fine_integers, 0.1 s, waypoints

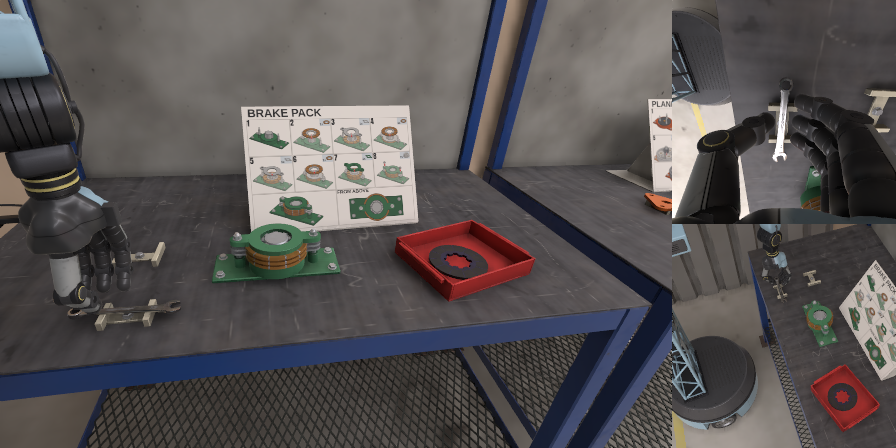R 524 -45 64, 6 0 -100, 100 -8 6, 22, tips 0 -24 175, 30 22 178, 0 21 178, -30 21 178. Base. Camera -1 -283 447, 84 -24 -49, -25 -97 4
52372,-4507,6430,22724,21056,621,2217,0,-2444,17548,3034,2178,17791,0,2103,17818,-3034,2099,17808,0,0,0

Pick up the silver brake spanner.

52466,-4414,5541,22722,21059,619,1545,0,-2044,17548,3034,1919,17692,0,1780,17719,-3034,1776,17709,2,-8,-1
